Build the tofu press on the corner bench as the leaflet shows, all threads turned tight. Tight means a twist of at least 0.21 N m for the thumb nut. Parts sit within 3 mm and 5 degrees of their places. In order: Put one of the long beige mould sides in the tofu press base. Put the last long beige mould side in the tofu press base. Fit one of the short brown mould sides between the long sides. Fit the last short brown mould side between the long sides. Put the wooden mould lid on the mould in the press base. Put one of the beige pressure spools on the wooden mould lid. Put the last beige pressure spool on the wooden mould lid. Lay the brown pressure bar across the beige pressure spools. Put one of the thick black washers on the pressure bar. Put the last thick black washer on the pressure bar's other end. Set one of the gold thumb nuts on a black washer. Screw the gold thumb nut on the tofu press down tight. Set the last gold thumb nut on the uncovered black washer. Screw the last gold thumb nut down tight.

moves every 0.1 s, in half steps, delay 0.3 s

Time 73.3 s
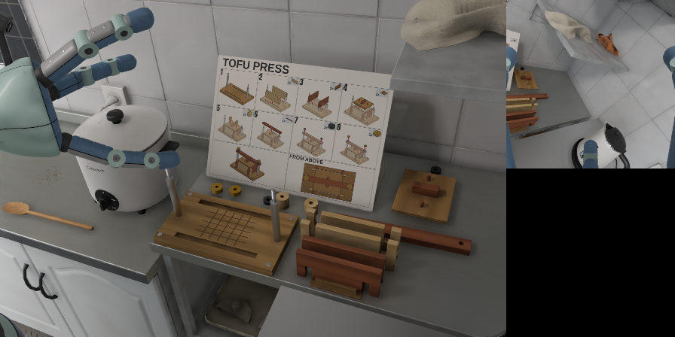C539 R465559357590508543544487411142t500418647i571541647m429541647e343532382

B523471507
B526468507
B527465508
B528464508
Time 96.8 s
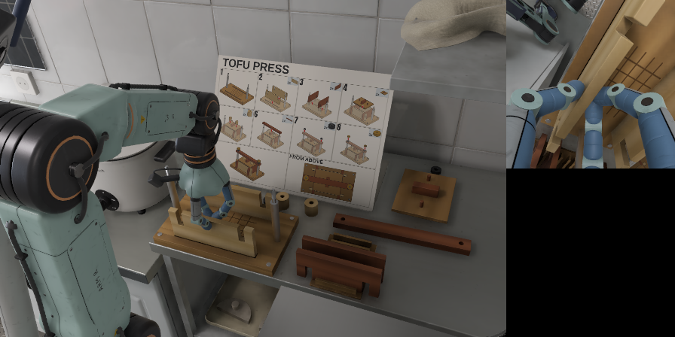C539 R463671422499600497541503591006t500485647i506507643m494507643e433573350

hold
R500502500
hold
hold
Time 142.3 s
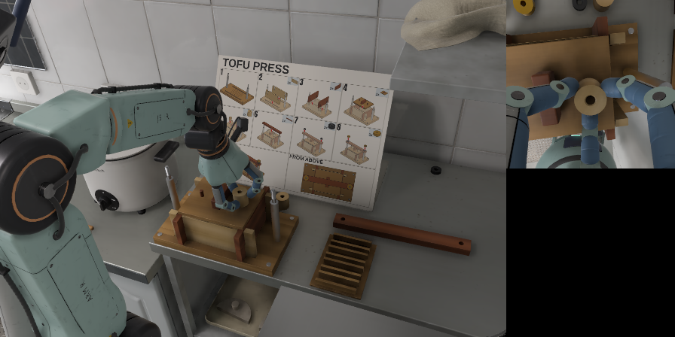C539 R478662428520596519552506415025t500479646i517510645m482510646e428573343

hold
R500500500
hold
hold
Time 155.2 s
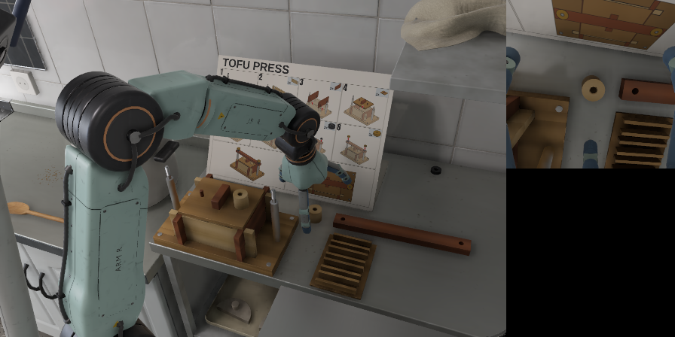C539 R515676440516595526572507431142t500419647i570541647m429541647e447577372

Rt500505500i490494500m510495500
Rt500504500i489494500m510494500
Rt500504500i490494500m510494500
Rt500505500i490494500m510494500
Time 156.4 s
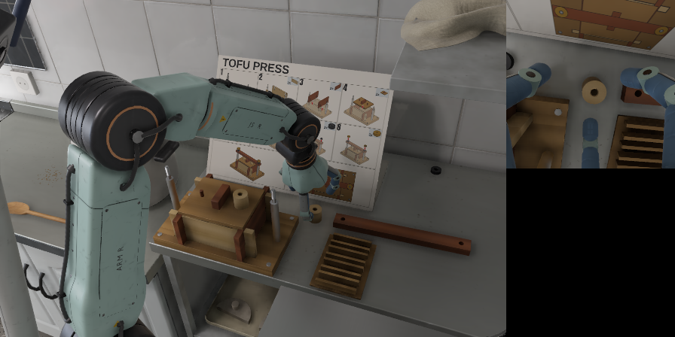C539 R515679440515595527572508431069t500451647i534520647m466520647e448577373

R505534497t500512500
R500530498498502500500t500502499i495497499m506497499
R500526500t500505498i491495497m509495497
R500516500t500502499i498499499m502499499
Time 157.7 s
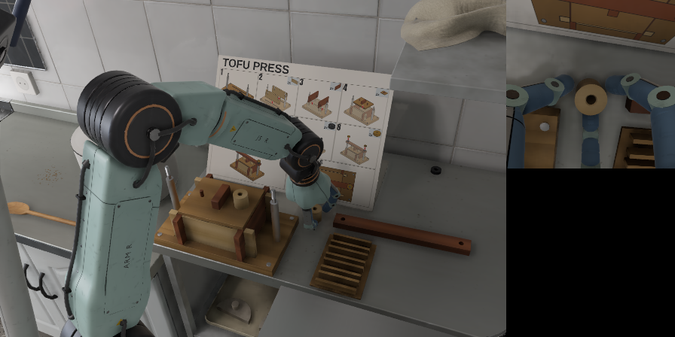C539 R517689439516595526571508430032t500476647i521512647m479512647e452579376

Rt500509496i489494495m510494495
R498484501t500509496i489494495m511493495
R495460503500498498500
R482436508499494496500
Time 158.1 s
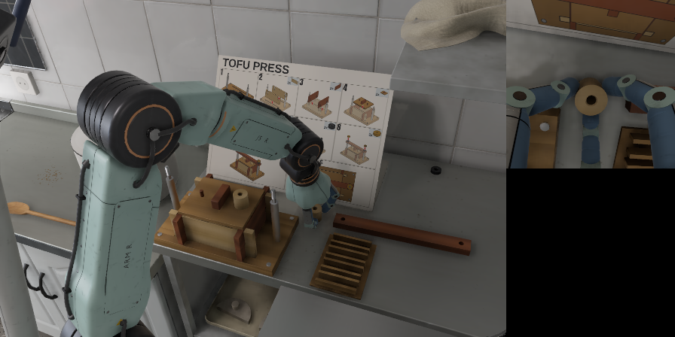C539 R517689439516595526571508430025t500479646i518510646m482511647e452579376

R461424517497492495500m509494495
R443422523496488493500m509493495
R432426524496486491500
R422434515498484493500
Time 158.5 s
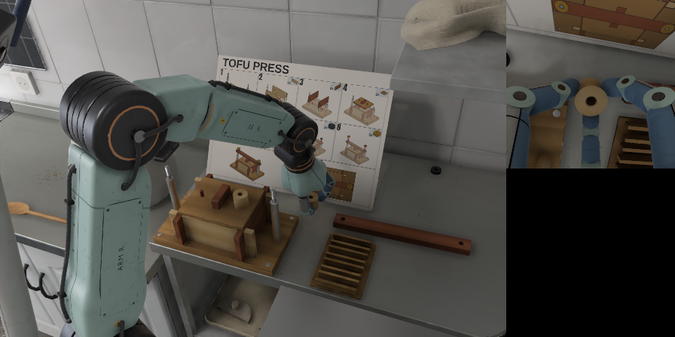C539 R514678440517595526573506432024t500480646i518510646m483510646e448578373

R416440505497482497500
R412448496498482501500
R406458488497482503500t500508497i491493496
R401470483497482505500
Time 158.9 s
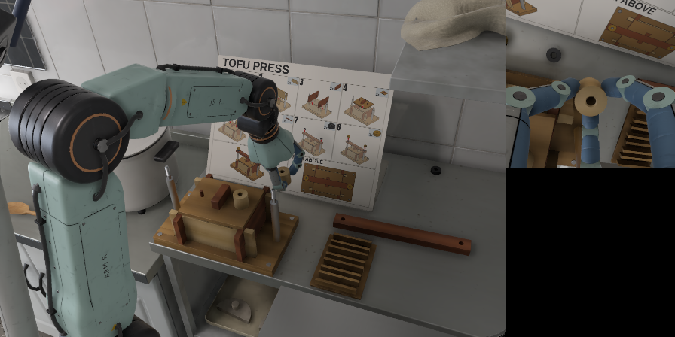C539 R498663444520595526580499440024t500480646i518510646m483510646e438574364

R399482483496480507500
R403494483496480509500
R411504485493482511500
R428512490491486512500
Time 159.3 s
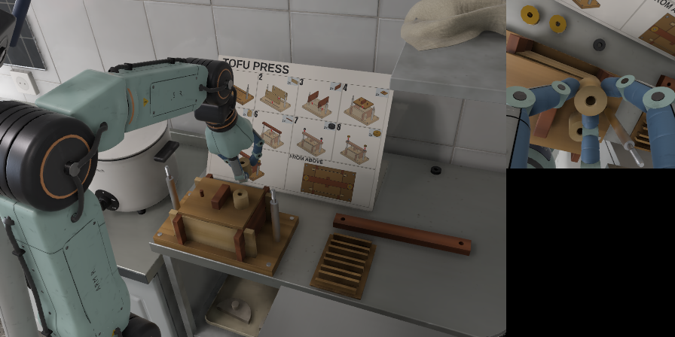C539 R478655442515595526588499452024t500480646i518510646m483510646e432573351

R444516492491490512500
R467514494494492509500
R486506497
hold
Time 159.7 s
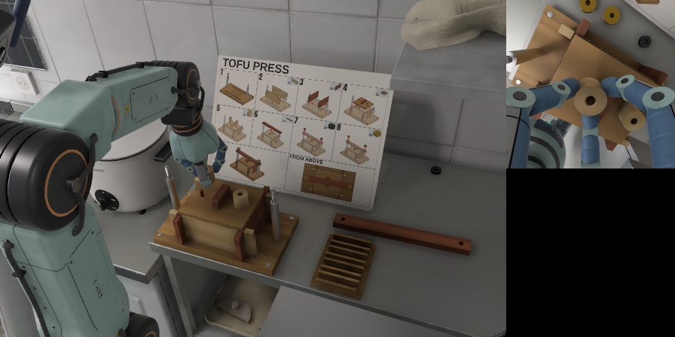C539 R460656439506597523593503462024t500479646i518510646m483510646e433573343

R500500502500500502500
hold
hold
R500502498502500500500
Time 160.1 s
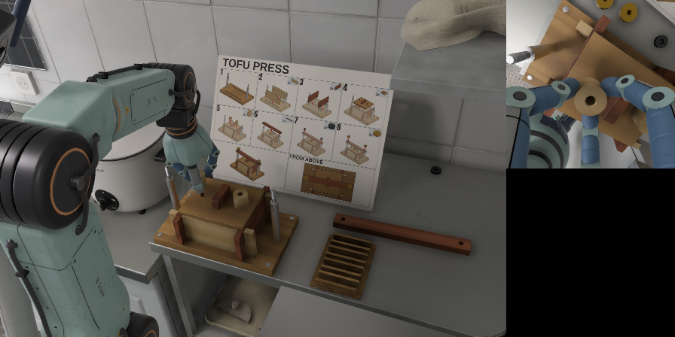C539 R457657438503598521593504465024t500479646i518510646m483510646e434573343

R500506498504500499500i492493496m509492495
R500508498506500500500
R500508498506500500500
R500508498
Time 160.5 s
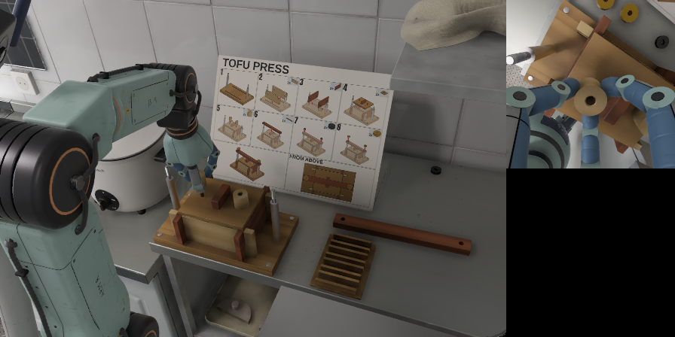C539 R457657438503598522593505465024t500479646i518510646m483510646e434573344

R500510498
R500510500
R500510500
R500510500
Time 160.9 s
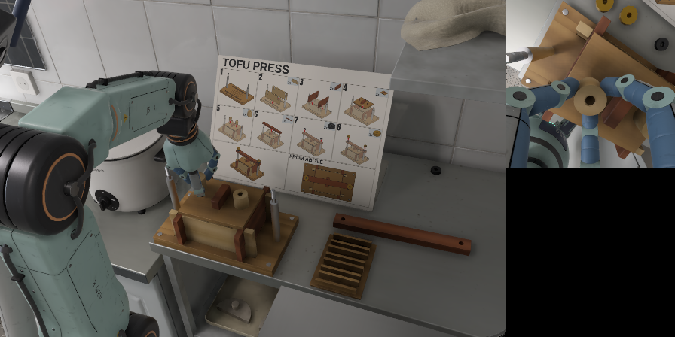C539 R457659438503597525593506465024t500479646i518509646m483509646e433573342

R500510500
R500510500
R500510500
R500510500
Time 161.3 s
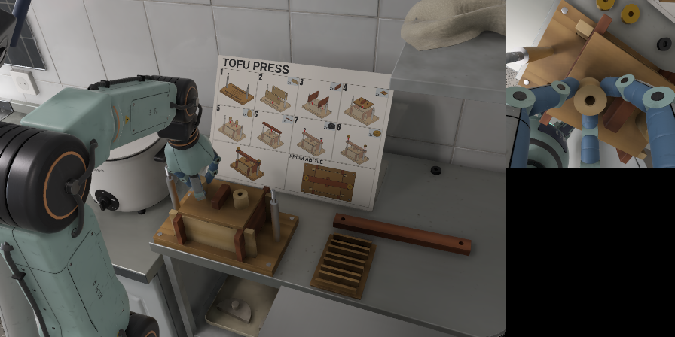C539 R457661438503597525593506465024t500479646i518509646m483509646e433573342

R500508500
R500508500
R500510500
hold
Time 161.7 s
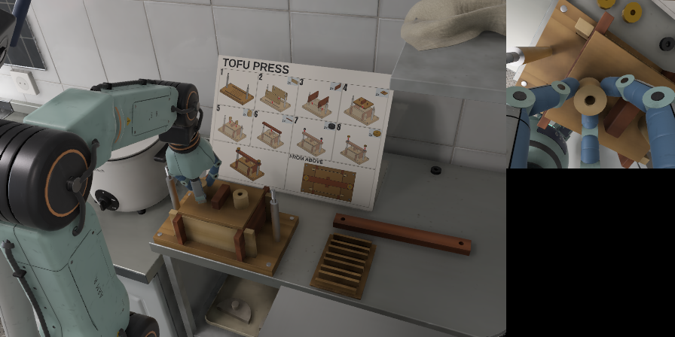C539 R457663438503597525593506465024t500479646i518509646m483509646e433573343

R500500500
hold
hold
hold
Rt500508497m508492495
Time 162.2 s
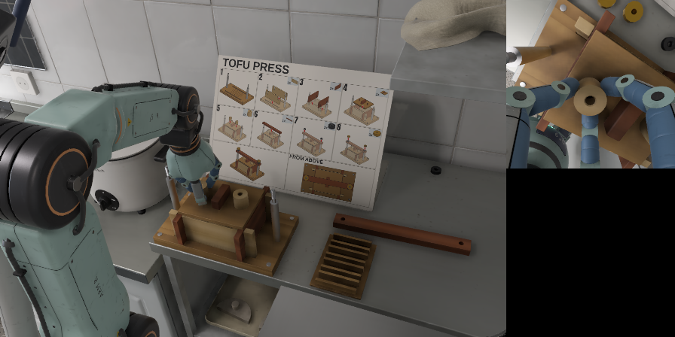C539 R458664438503597525593506465024t500479646i518509646m483509646e433573344

hold
Rt500507497i493494496m507493496
Rt500503499i497497499m503497499
Rt500499500i501500500m500501500
Rt500498500i502501500m498502500
Rt500496500i504502500m496502500
Rt500494500i506504500m493504500
hold
Ri503503500m496503500
hold
R500482500
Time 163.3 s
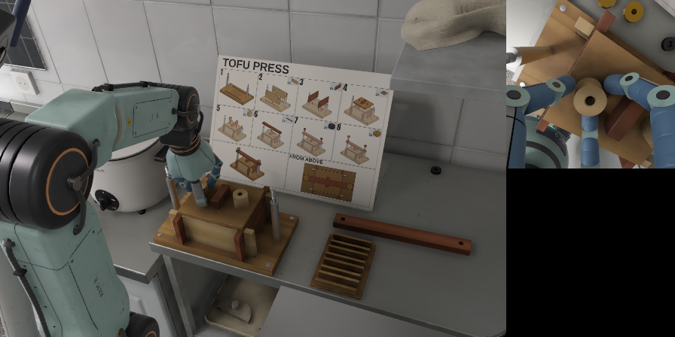C539 R457664438503597525593506465036t500473647i523512646m478512646e433573344

R502458500
R516450502501494496500
R534458505501486490500
R552472507500478484500
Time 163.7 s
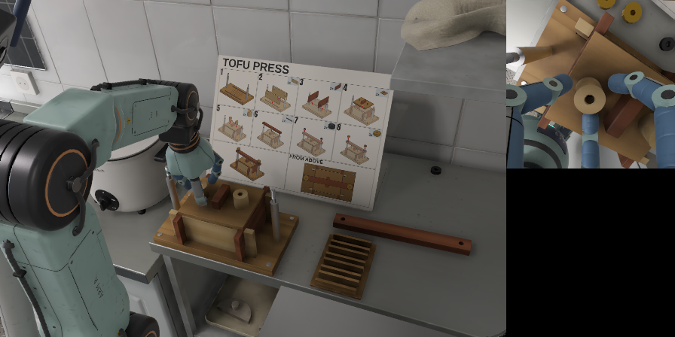C539 R458662438503597525593506465041t500471647i525514646m475514646e433573343

R564486508499474481500
R552494507500480485500
R524498504
hold
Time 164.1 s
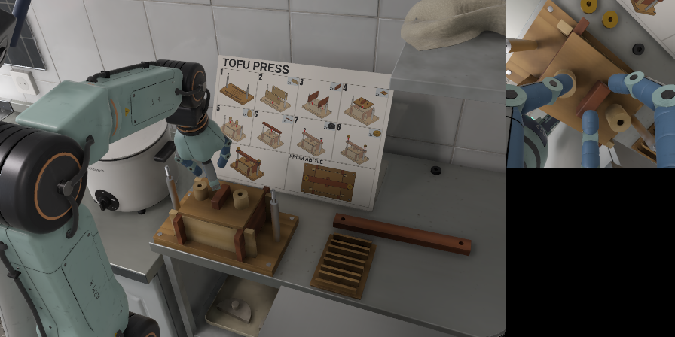C539 R466654439508596526597498477041t500471647i525514646m475514646e432573343

hold
R531502502498488491500t500497500i502502500m498501500
R565506504496474483500t500492500i507504500m493504500
R580510504495470480500t500492500
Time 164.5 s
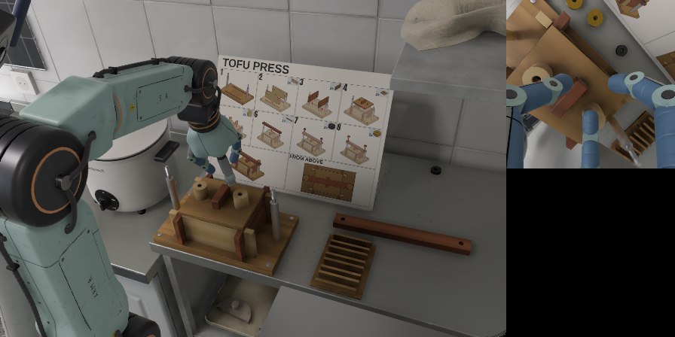C539 R471653439511596526598494483041t500471647i525514646m475514646e431573345

R584512501495470478500
R585518499493470480500
R588522496492470482500
R590528494492468483500
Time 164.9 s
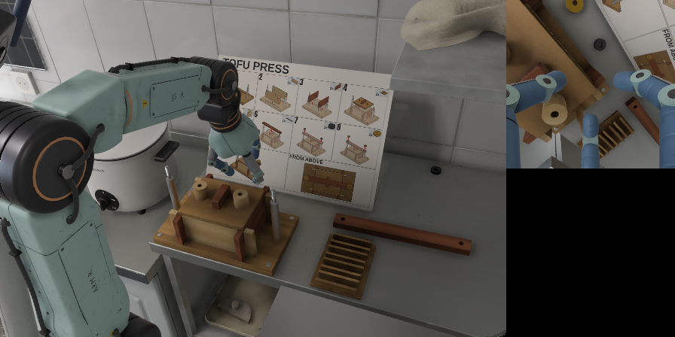C539 R485655440517595526598482501054t500464647i530517646m470517646e431573350

R589532490489468485500
R590534486489468485500
R589534483489468487500
R587536481487468486500
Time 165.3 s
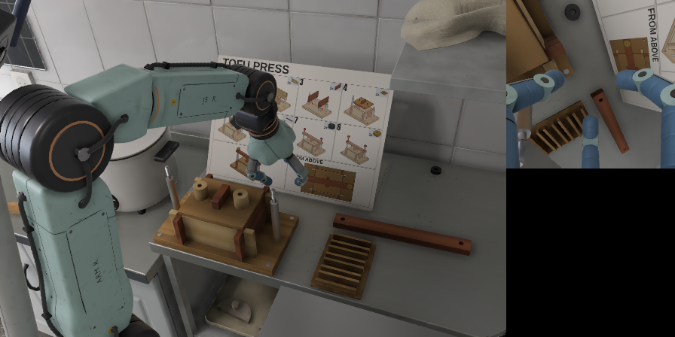C539 R504660439522594525592472525057t500463647i531518646m468518646e435573359

R586536479486468488500
R580534477486468490500
R576532478485468492500
R571532479485466494500
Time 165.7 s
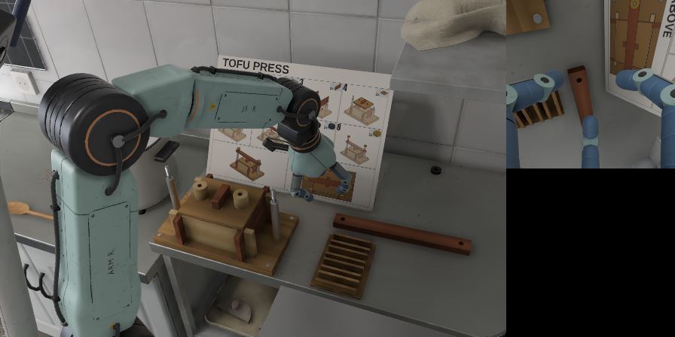C539 R523668435525594522581467549057t500463647i532518646m468518646e444576369

R569532479484466498500
R566528478483468502500
R561526480482470508500
R558524482482474512500
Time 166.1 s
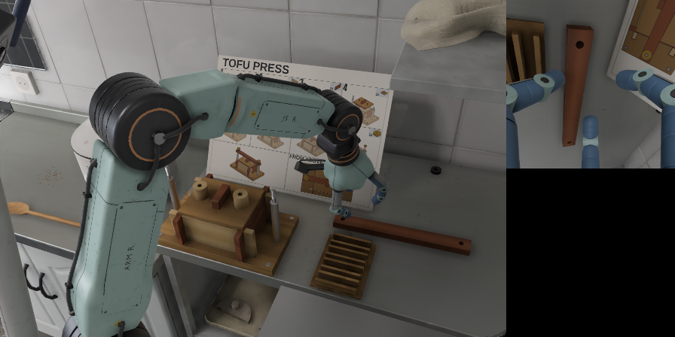C539 R539675430523596518564471571057t500463647i532518646m468518646e455580376

R553522485484476514500
R544520489483480516500
R534516490486484515500
R525510492491488512500
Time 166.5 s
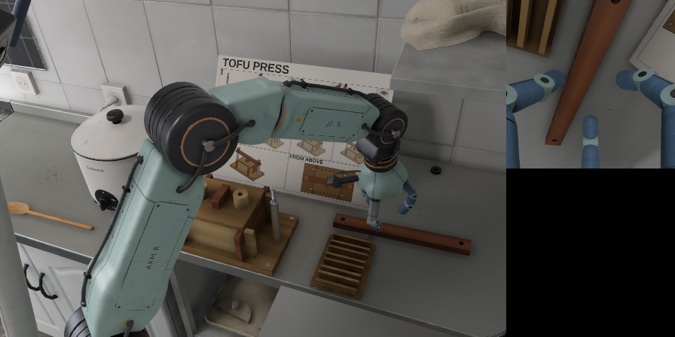C539 R552680426513599509549485586057t500463647i532518646m468518646e469588381

R517506496494492509500
R509504498497496505500
R502502500
hold
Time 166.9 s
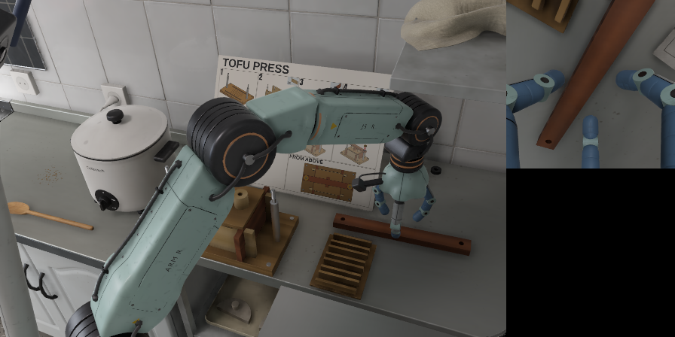C539 R559683423501600501539498592057t500463647i532518646m468518646e481598385

hold
R499516504
R497532505
R497534503
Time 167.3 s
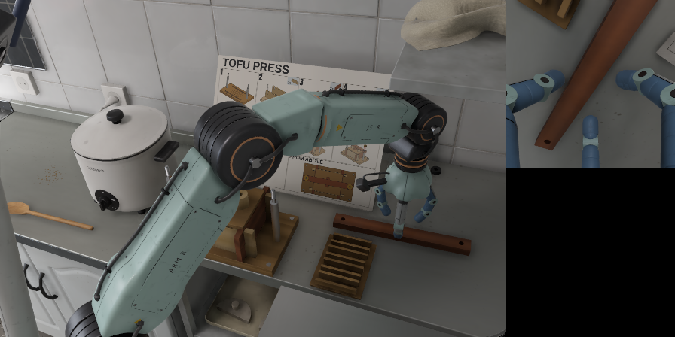C539 R559683423500600500538500592057t500463647i532518646m468518646e484600386

R500524502
R500514500
hold
hold
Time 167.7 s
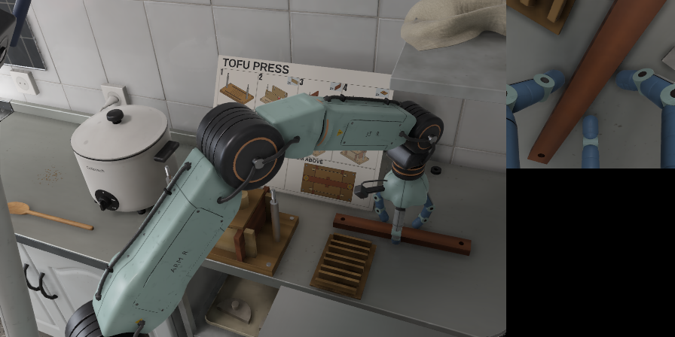C539 R559689424500600500538500592057t500463647i532518646m468518646e484601387

Rt500506500i495497500m505497500
Rt500512500i490494500m510494500
hold
Rt500504499i496498499m504498499
Rt500504497i494496497m505497497
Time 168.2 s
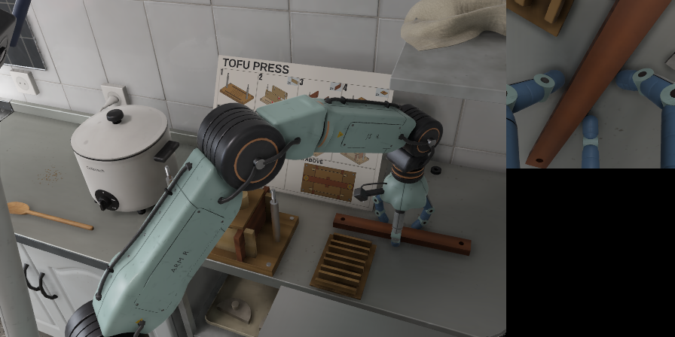C539 R559690424500600500538500592056t500464647i531518646m469518646e485601387

Rt500508496i492494495m508494495
R500494500i493494497m507494497
R498472500t500510497i494494498m506494498
R491448502500500498500i496494499m504495499
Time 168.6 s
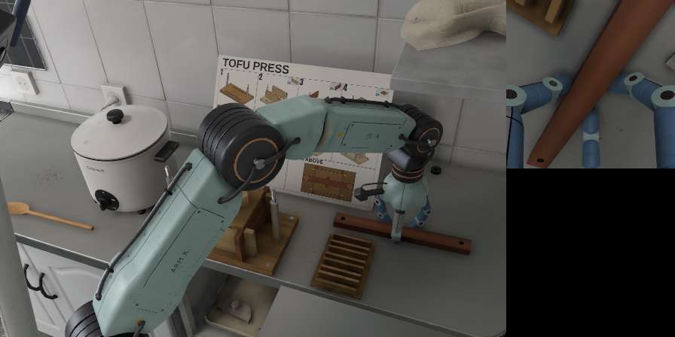C539 R559690424500600500538500592040t500471646i523514646m476514646e485601387

R472428503503500495500m503494499
R451418506508500492500i497493498
R433420510511502490500
R423430511511502490500
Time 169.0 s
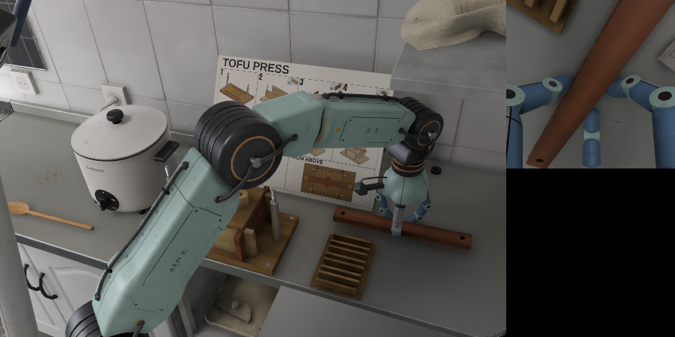C539 R558685424500600500538499592034t500472646i520513645m480513645e483599386

R416436514509500490500m502493498
R412442513508500492500
R409448516505502495500i498493498
R407454517505502497500
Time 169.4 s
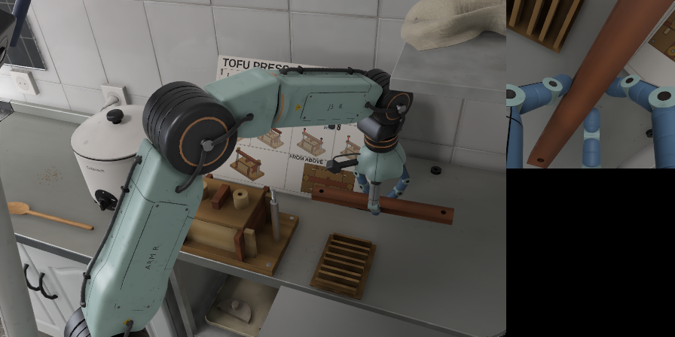C539 R545668426508599508539490592034t500471646i520513645m480513645e466586380

R404460519
R402462518500500502500t500510497i499493498m501493498
R403466516499500506500
R403470515498500510500
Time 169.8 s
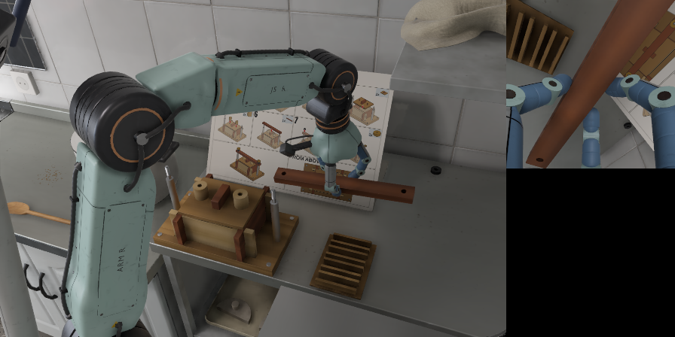C539 R526657430514598512539483591034t500471646i520512645m480512645e449577372

R402472512497498512500m500493499
R401472510497498512500i494496498m506496498
R398476505497500512500
R398482505495500513500
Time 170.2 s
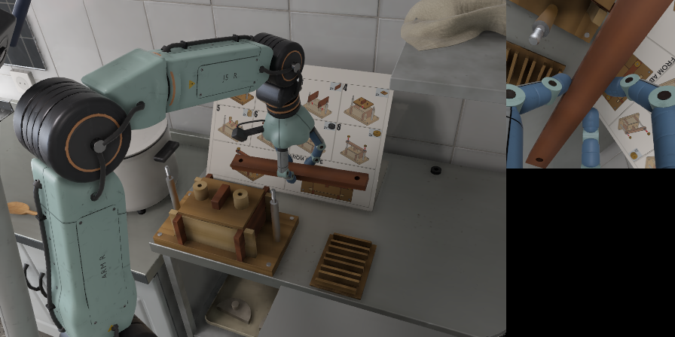C539 R504649433511599512539485591034t500470647i520512645m480512645e438574364

R408494505486500513500
R422504507481500512500
R442512508481500510500
R463512507486500507500
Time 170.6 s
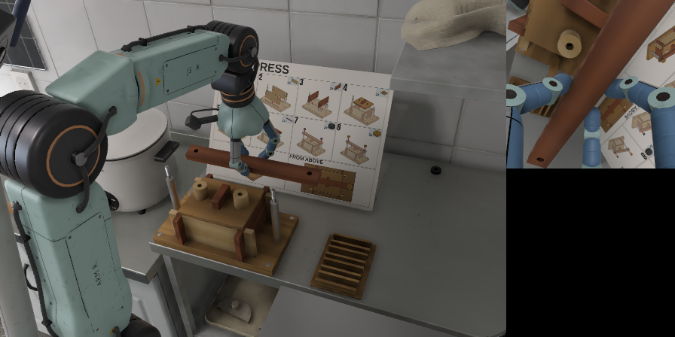C539 R482644435504599509540490591032t500471646i518513645m482513645e434573356

R483508504491500504500
hold
hold
hold
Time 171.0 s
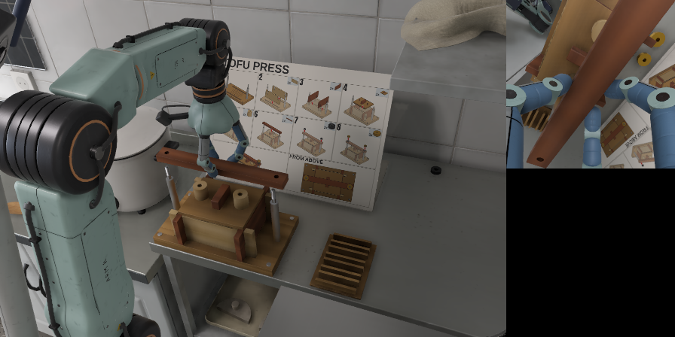C539 R469646435499600497541503591032t500471646i517513644m482513644e437573358

R500502500
R498506500500500498500
R498508501501500496500
R496510501499500496500
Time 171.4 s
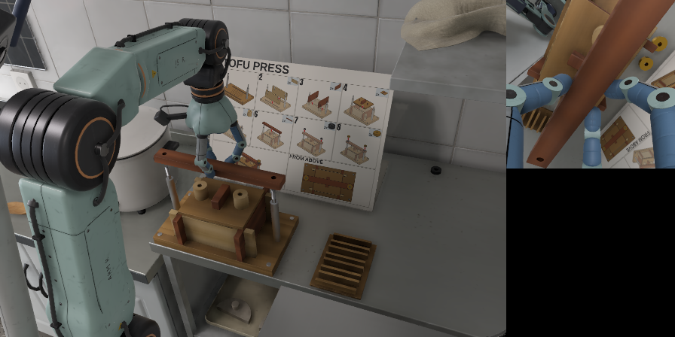C539 R469646435498600495541505591032t500471646i517513644m482513644e437573358

R498510500
R500510500
R500510500
R500510500
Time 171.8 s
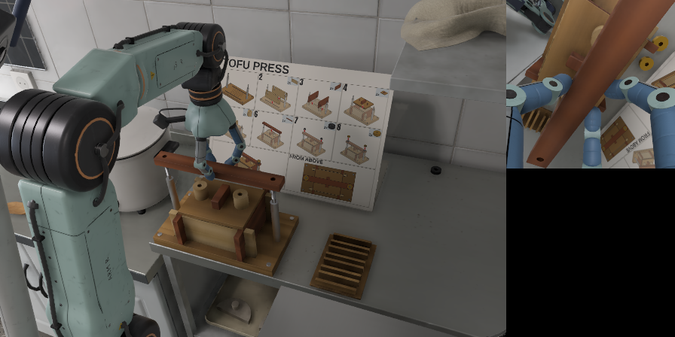C539 R468648436500600495541504591032t500471646i517513644m482513644e437573358

R500510500
R500510500
R500510500
R500510500
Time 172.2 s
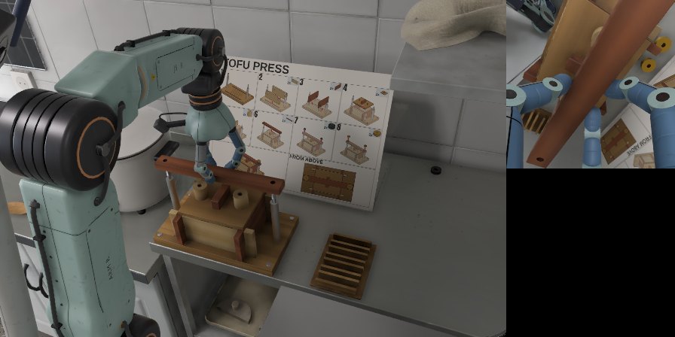C539 R468650436500600495541504591032t500471646i517513644m482513644e437573358

R500510500
R500510500
R500510500
R500510500
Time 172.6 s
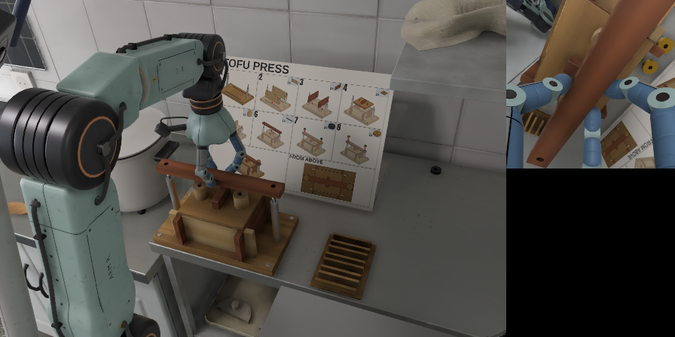C539 R468653436500600495541504591032t500471646i517513644m482513644e438573359

R500510500
R500510500
R500510500
R500510500
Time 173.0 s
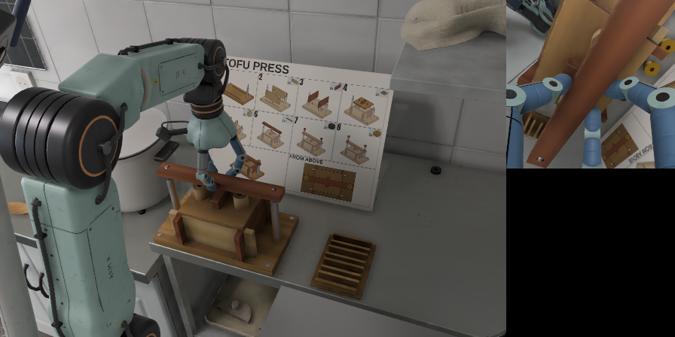C539 R468655436500600495541504591032t500471646i517513644m482513644e438574359

R500510500
R500510500
R500508500
hold
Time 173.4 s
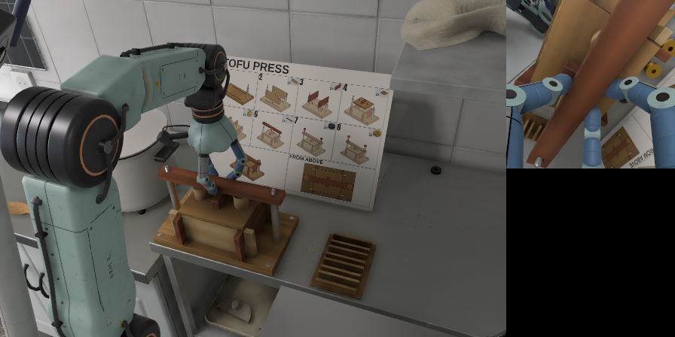C539 R468657436500600495541504591032t500471646i517513644m482513644e438574360

R500500500
hold
hold
hold
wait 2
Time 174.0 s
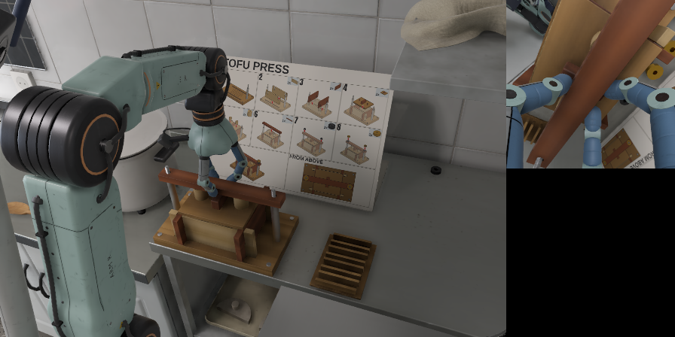C539 R468659436500600495541504591031t500471646i517513644m483513644e438574360

Rt500507498i499496499m501496499
Rt500496502i511503505m489503505
Rt500472505i528513507m472513507
Rt500462504i541521505m455523504
Rt500458499i541523500m462521500
Rt500471495i530517495m474515496
Ri517510495m484509495
Rt500494498m491505497
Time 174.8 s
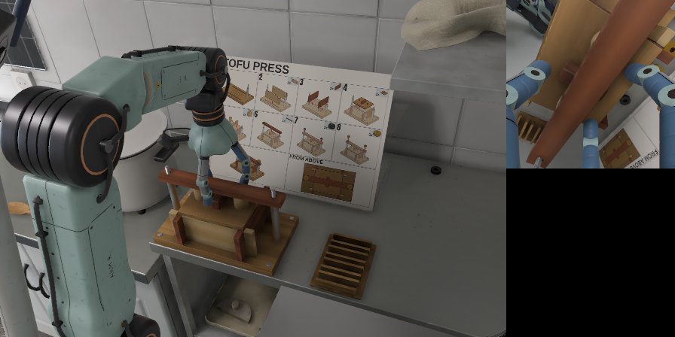C539 R468659436500600495541504591097t500441652i547528652m451528652e438574360

hold
Rt500498499
hold
R500490500t500499500
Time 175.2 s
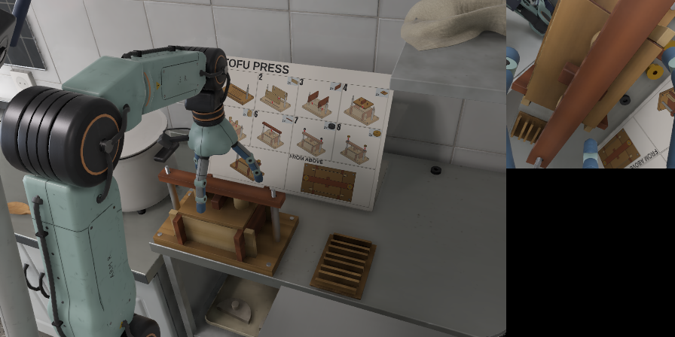C539 R468659436500600495541504591142t500419647i570541647m430540647e438574360

R500470500
R506464500502504499500
R520474501505512497500
R538486504505520495500
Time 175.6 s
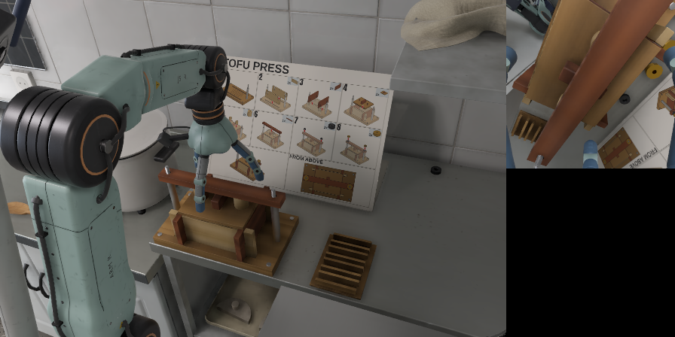C539 R468657436500600495541504591142t500418646i570541647m429541647e438574360

R554494506508528494500
R550496505510526494500
R526498503505514495500
hold
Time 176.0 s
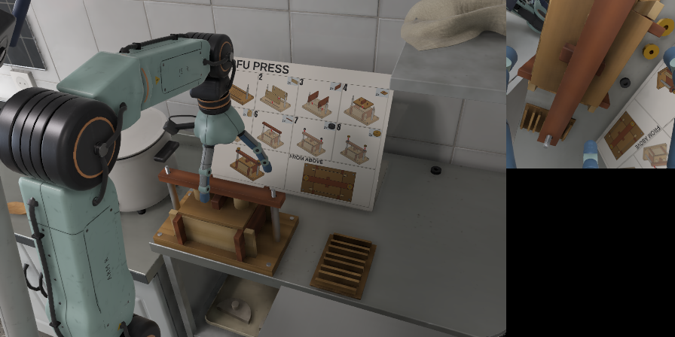C539 R474652436503600498550500586142t500418647i571541647m429541647e437573359

R500502500500500500500
hold
hold
R526500503505516497500t500511500i491494500m509495500
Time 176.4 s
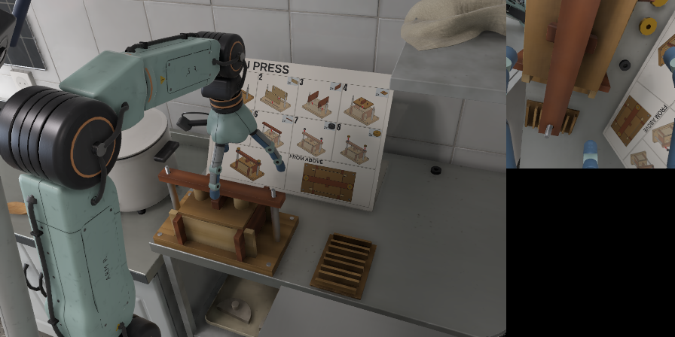C539 R479652437505600502558496581142t500418647i571541647m429541647e437573360

R555500504510530494500t500512500i490494500m510494500
R567500505512536495500t500511499i491494499m510495499
R567500505514536495500t500507499i491495499m509495499
R565502504514536495500t500506500i490494500m510494500
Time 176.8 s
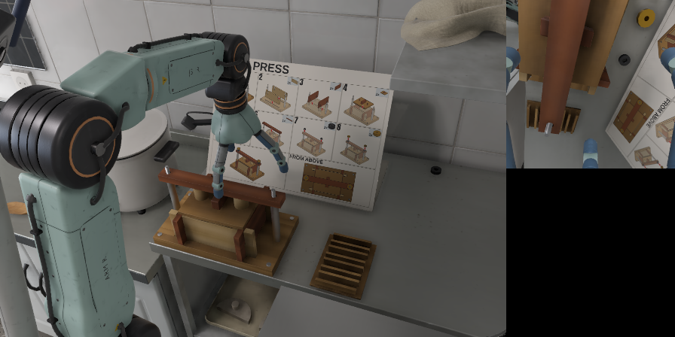C539 R483652437506600504565493576136t500424647i566538647m434538647e437574360

R565504502512536495500t500505500i489494500m511494500
R565504502514534495500t500506500i489494500m511494500
R565506502514534495500t500509500i490494500m510494500
R565506502514536495500t500509500i489494500m510494500
